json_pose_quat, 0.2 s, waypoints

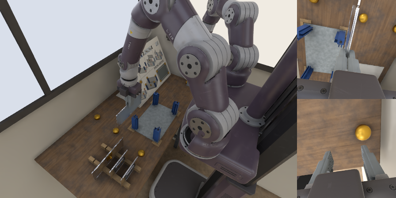R 274 -407 53, 0 0 -100, 1 -100 0, 58. L 403 106 201, 1 2 -100, 100 1 1, 5. Base. Camera 66 523 756, 35 -62 -70, -84 -54 5
{"right": {"position": [0.274, -0.407, 0.053], "rotation": [0.001, -1.000, -0.004, 0.001], "gripper": 0.058}, "left": {"position": [0.403, 0.106, 0.201], "rotation": [0.002, -0.703, -0.712, -0.008], "gripper": 0.005}, "base": [0.000, 0.000, 0.000]}

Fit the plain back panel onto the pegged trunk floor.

{"left": {"position": [0.398, 0.053, 0.201], "rotation": [0.000, -0.702, -0.712, -0.005], "gripper": 0.000}}
